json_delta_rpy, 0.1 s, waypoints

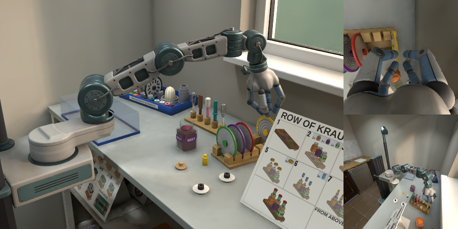R 757 -283 161, 26 -13 -96, 53 -81 25, 24, tips 0 -22 158, 22 0 158, 0 21 157, -22 0 157. Base. Camera -302 -1128 701, 55 74 -39, 80 -60 -1

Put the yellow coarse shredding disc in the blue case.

{"arm": {"position": {"x": 0.1, "y": 0.5, "z": -27.2}, "rotation": {"roll": -0.2, "pitch": 0.2, "yaw": 1.2}, "grip": 0.16, "thumb": {"thumb_x": 0.0, "thumb_y": -0.7, "thumb_z": 0.0}, "index": {"index_x": 0.9, "index_y": 0.0, "index_z": 0.0}, "middle": {"middle_x": 0.0, "middle_y": 0.9, "middle_z": 0.0}, "ring": {"ring_x": -0.9, "ring_y": 0.0, "ring_z": 0.0}}}
